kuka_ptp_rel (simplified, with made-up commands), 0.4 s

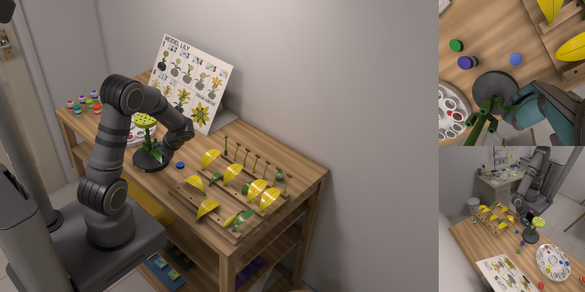R joints -17 22 -6 123 50 52 53, 365 206 89, -20 93 -31, -1 -31 -95, 6, tips 15 31 102, 17 50 104, 4 48 101. Torso joints 591. Base. Camera -240 -737 1022, 54 55 -64, 71 -70 0

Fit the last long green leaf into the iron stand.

GRIP(15.4)
SET_thumb({thumb_x -2.5, thumb_y -4.4, thumb_z 1.0})
SET_index({index_x 0.8, index_y 3.4, index_z 1.2})
SET_middle({middle_x -1.7, middle_y 3.8, middle_z 3.0})
